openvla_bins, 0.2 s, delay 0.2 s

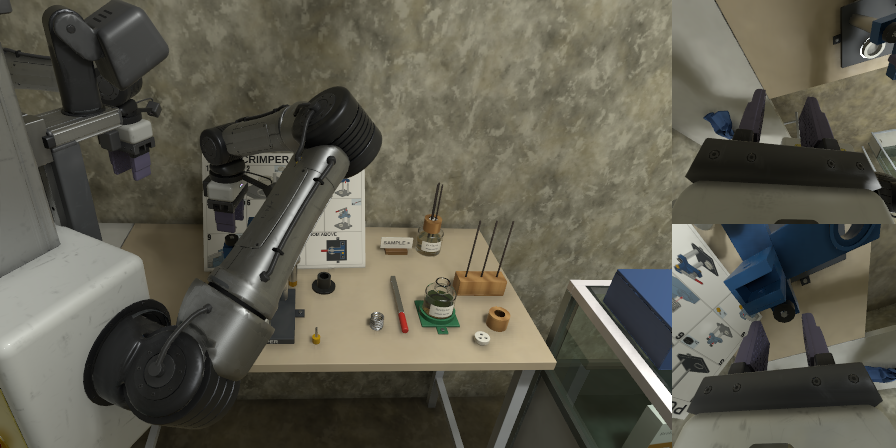R -224 -8 1012, -6 85 52, -16 51 -84, 41. L -411 -111 960, -6 85 52, 90 27 -35, 42. Base. Camera 763, 6 -85 -52

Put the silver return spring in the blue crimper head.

166 135 124 131 94 108 152 129 116 120 128 128 128 113 128 128 128
